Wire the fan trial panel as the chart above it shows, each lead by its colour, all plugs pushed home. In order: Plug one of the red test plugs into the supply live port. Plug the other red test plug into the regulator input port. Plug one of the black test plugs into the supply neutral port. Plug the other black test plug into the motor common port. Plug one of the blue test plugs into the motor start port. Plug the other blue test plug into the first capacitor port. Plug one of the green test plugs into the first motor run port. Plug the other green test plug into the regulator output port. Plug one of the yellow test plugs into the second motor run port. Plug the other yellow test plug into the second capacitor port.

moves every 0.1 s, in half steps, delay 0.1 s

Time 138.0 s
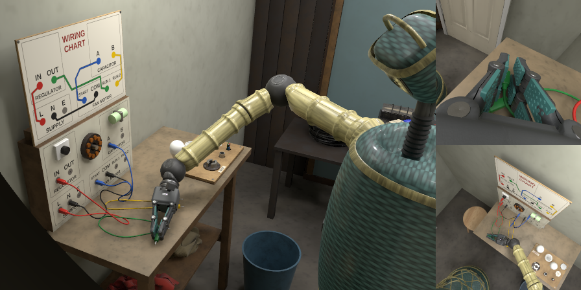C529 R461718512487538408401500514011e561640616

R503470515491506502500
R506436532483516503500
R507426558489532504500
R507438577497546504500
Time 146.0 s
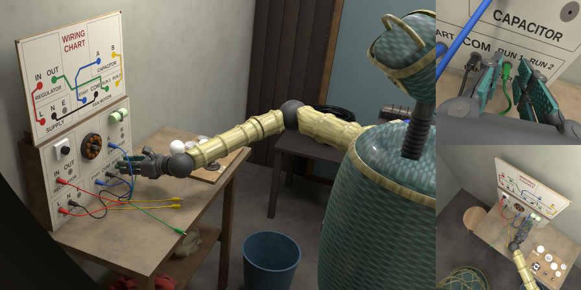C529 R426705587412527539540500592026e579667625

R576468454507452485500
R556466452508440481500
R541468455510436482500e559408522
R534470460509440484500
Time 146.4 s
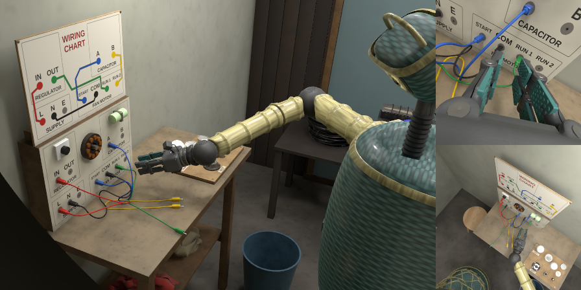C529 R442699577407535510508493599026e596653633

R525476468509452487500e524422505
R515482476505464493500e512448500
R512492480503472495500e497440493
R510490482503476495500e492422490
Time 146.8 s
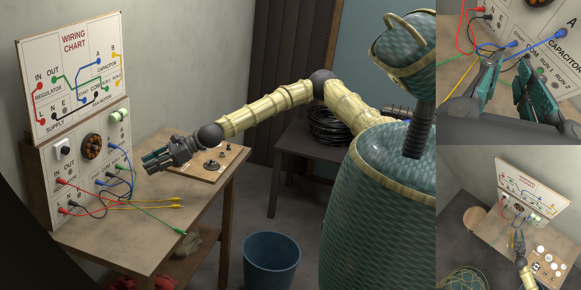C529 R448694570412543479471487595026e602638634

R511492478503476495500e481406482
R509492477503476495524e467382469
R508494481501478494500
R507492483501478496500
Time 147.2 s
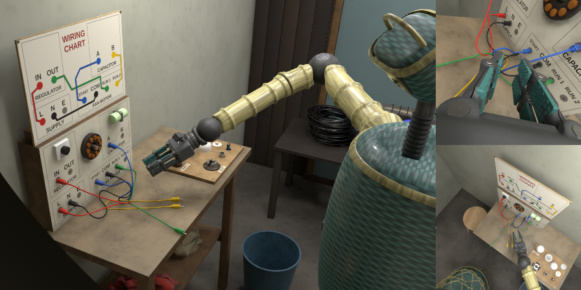C529 R450692566419547465454486588026e599620631

R509492484503478496500e447374437
R510494482503478495500e453400440
R510496482503478495500e458422447
R509496477503476495500e461438451
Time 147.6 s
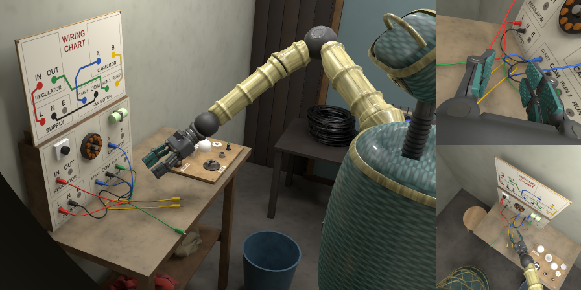C529 R452691562427549453440487579050e589594619

R514494462504462493500e443436436
R521494445504444489500e421434417
R523496433505434487500
R524500431505432485500
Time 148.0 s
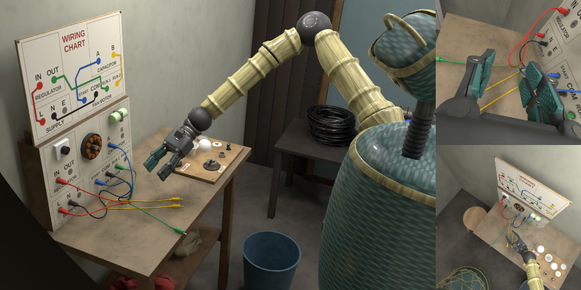C529 R456689554446553435419488558050e577580605

R523504433503430486500
R523508435502430490500
R523512437498430491500
R522516441496428491500
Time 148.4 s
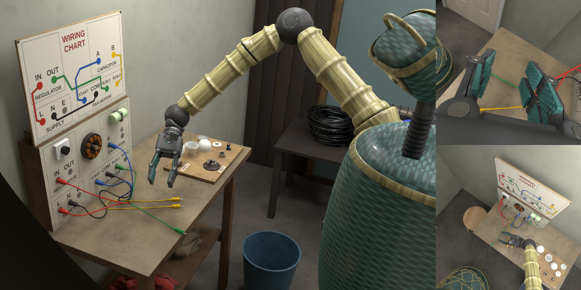C529 R461690540490559420401496510050e558577589

R521524447489428492500
R519530455484430491500
R519540465480432488500
R518546469478434487500
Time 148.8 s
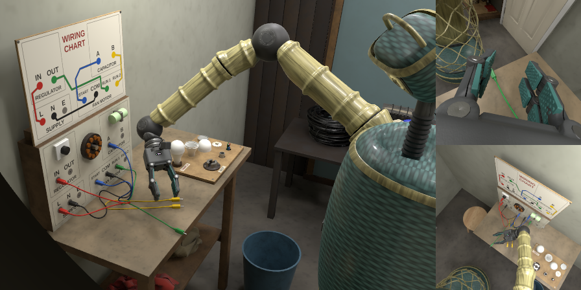C529 R466694530536553423409501458050e539590579

R518554469480438486500
R520560471486442487500
R519556477491456494500
R516546483496472499500
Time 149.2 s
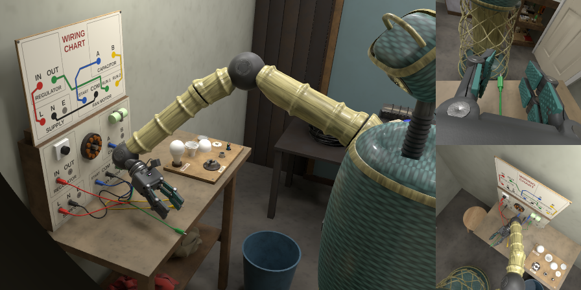C529 R470705524573539443438501421050e523609567

R510526492500486500500
R503510495500494500500
hold
hold
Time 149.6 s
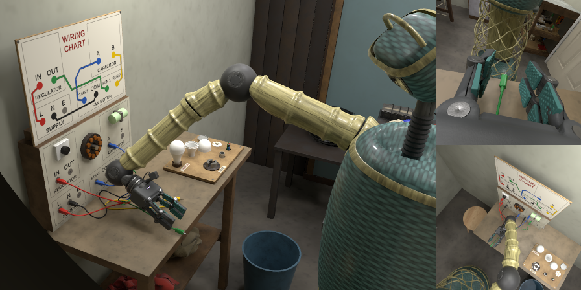C529 R472712522580537453450500414050e519615563

hold
hold
R505510497500498500476
R507520495
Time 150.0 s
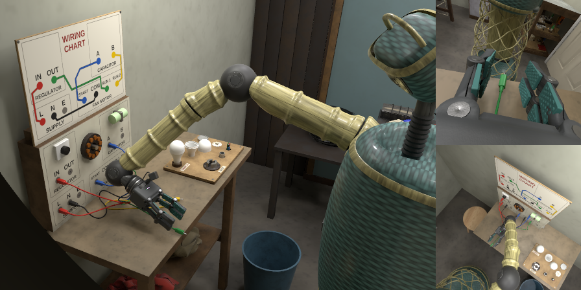C529 R472712522580537454450500413049e519615563

R509528494500498500500
R507526495
R507520495
R505512497
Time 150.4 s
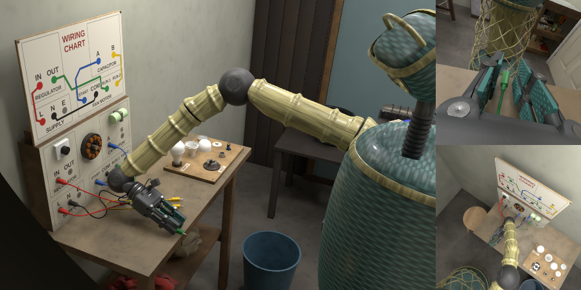C529 R474717521581537455451500413026e518618562

R502506498
R502504500500500500490
R502504500500500500490
R500504498500500500490
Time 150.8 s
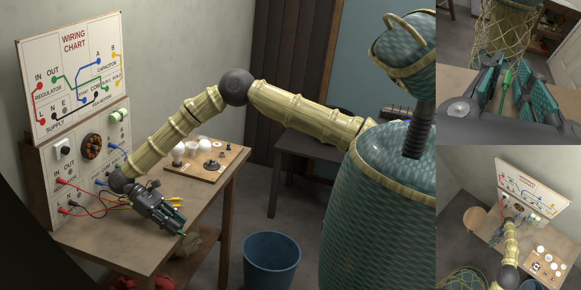C529 R474718521581537455451500413020e517618562

R500504498500500500484
hold
hold
hold
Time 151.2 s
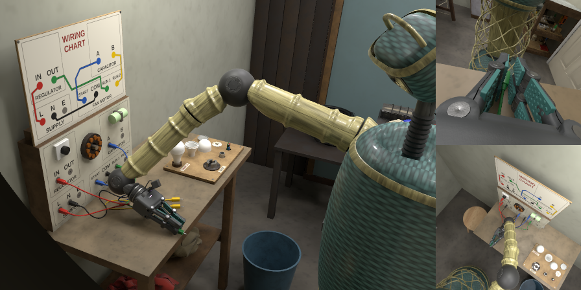C529 R474718521581537455451500413011e517618562

hold
R491480504502510502500
R478454508503522505500
R462432505507534516500e542432537
R452426497515542527500
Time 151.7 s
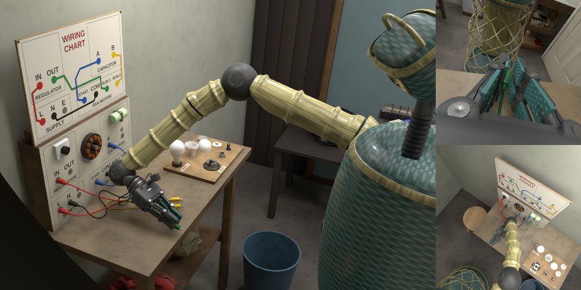C529 R471712522575540447442500419011e519614564

R443432489524546535500
R439442480529546536500
R435450477532546535500
R435456477533550531500
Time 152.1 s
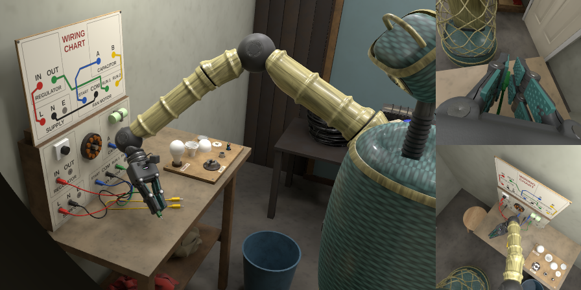C529 R458698519541566437419495442011e530592567

R434460483528558522500
R435464489520566512500
R437468498509570506500
R440472502502572502500
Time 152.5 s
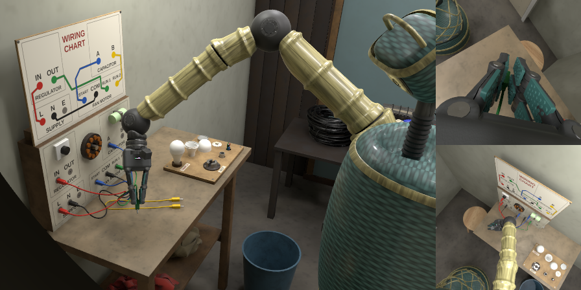C529 R444690515504580441402491482011e538574559

R447476508494572501500
R453478511487572502500
R458480516483572505500
R462484517478570506500
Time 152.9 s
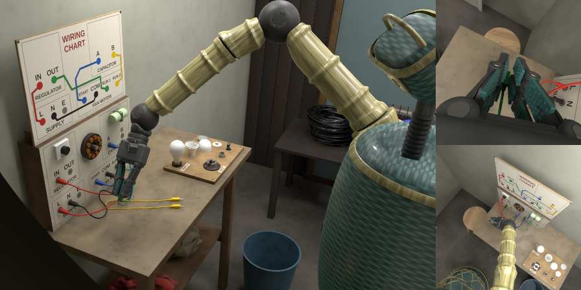C529 R433684517472577442407492535011e543567558

R466484518477570512500
R470486519479568514500
R476490518483562515500
R479492514485558515500
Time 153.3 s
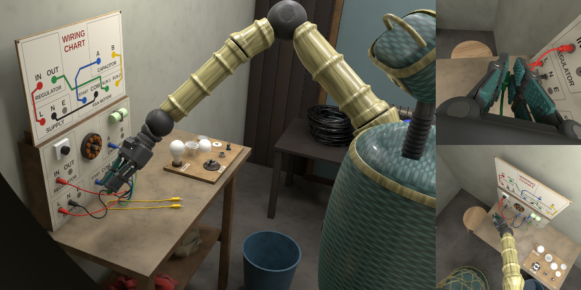C529 R426681521438564454437495577011e551569572

R479494514487556516500e527640642
R476492518490556518500e510630602
R473488515492560521500e485594546
R469488512493564523500e461566502
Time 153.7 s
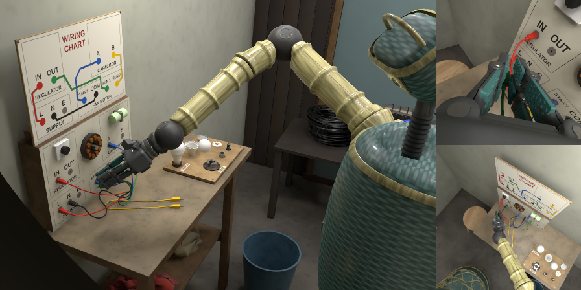C529 R421679525417553481475497597011e555592597

R465490513495566524500e442552474
R460496515498566520500
R456500514501560516500
R459502510502544511500
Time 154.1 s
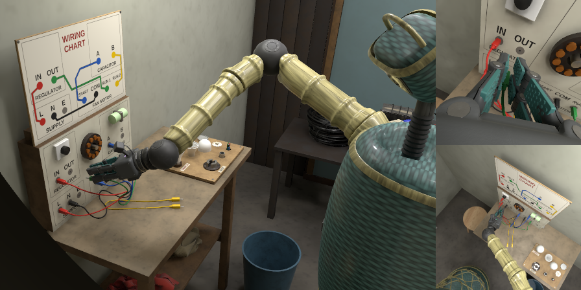C529 R413678529411540521523500597011e545603594

R466506509501530504500
R481504504
R494502499502504500500
hold
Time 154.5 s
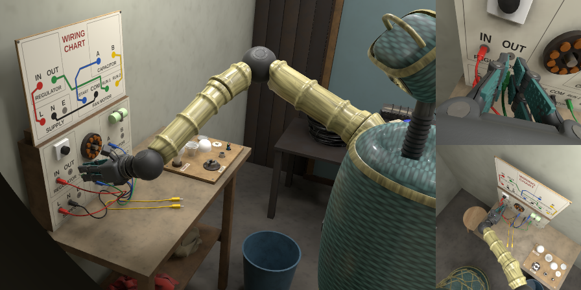C529 R407678531415537538541501591011e535607584

hold
hold
hold
R502502502
R501502504
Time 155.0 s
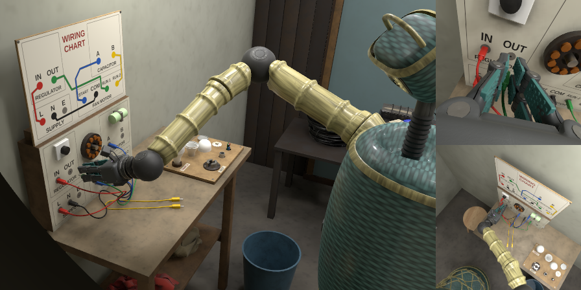C529 R407678530415537538541500591011e535607584

hold
hold
R498498500
R489496504
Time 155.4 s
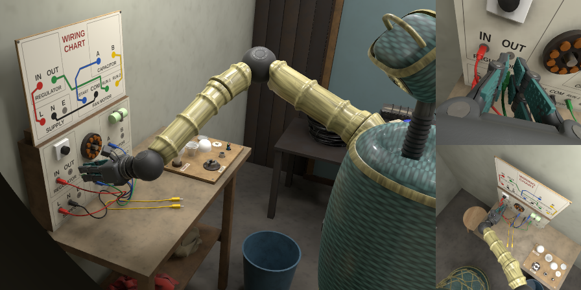C529 R407679531415537538541500591011e535607584

R477496512498502498500
R471496515
R471498513500500500500
R478500510
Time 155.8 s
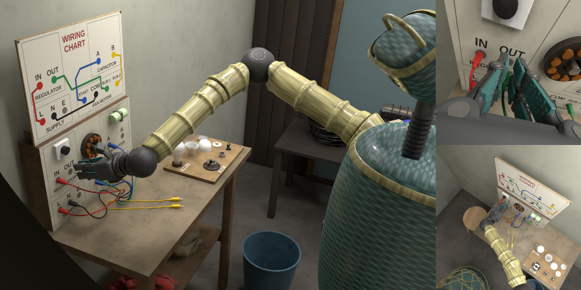C529 R402678533416538538542500591011e534607583

R484502507
R489502504
R493500503
hold
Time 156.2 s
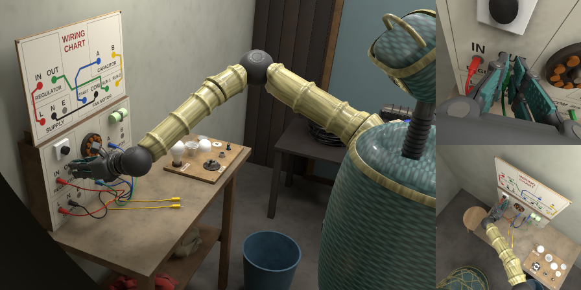C529 R399679535416538538541500591011e533609582

hold
R491500504
R487500506
R489500504
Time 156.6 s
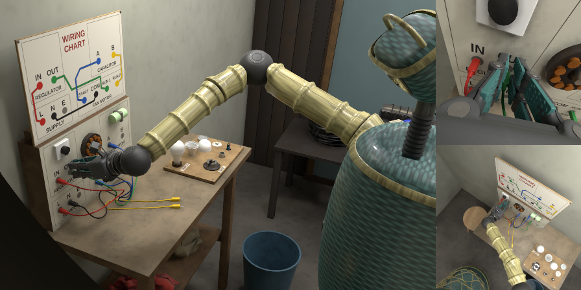C529 R398679535416538538541500591011e532609582

hold
hold
R495502503502500502510
R495502503502500502507
R496500501500500500500
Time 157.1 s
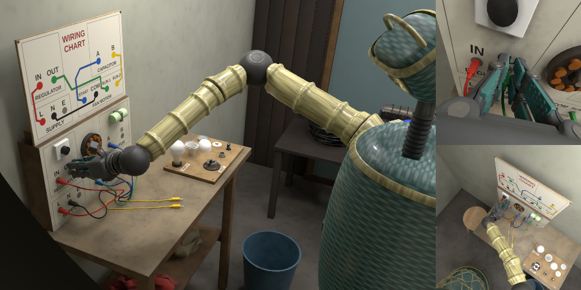C529 R397679536416538538541500591012e532609582

hold
R505498497
R509500496
R509500496
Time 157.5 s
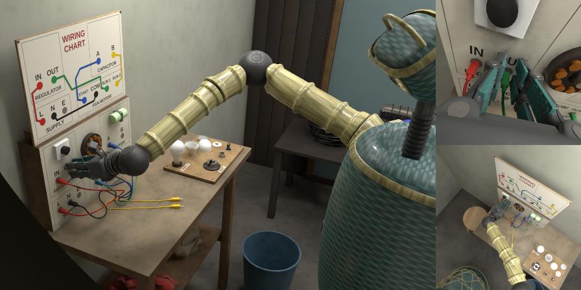C529 R397679536416538538541500591018e532609582

hold
hold
R498500500500500500482
hold
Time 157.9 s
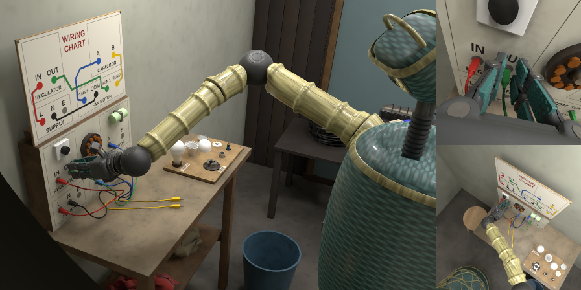C529 R398679535416538538541500591018e532609582

hold
hold
hold
R500500502
R495500503
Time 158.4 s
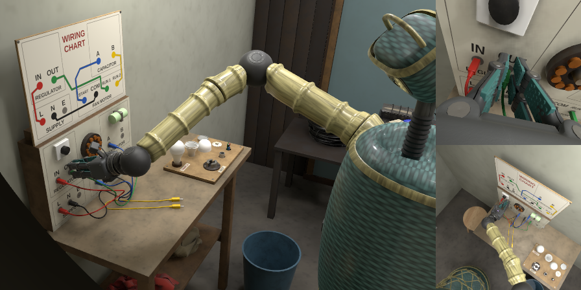C529 R398679535416538538541500591011e532609582

R487500506
R480500510
R480500510
hold
